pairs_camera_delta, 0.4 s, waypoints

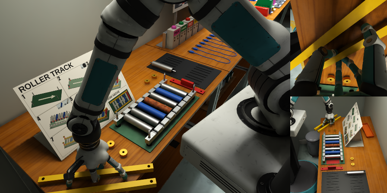R -160 255 719, 1 78 62, -14 -62 77, 15, tips 0 -17 146, 89 -29 145, 8 12 145, -8 12 146, -89 -29 145. Base. Camera 662, -1 -78 -63

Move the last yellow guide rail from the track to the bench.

position x=+0 y=+0 z=+0 rotation rx=+0.1 ry=+0.0 rz=+0.0 grip=+3 thumb thumb_x=+0 thumb_y=-2 thumb_z=+0 index index_x=+1 index_y=+0 index_z=+0 middle middle_x=+1 middle_y=+2 middle_z=+0 ring ring_x=-1 ring_y=+1 ring_z=+0 little little_x=+0 little_y=+0 little_z=+0 | base forward=+0 left=+0 turn_left=+0.0
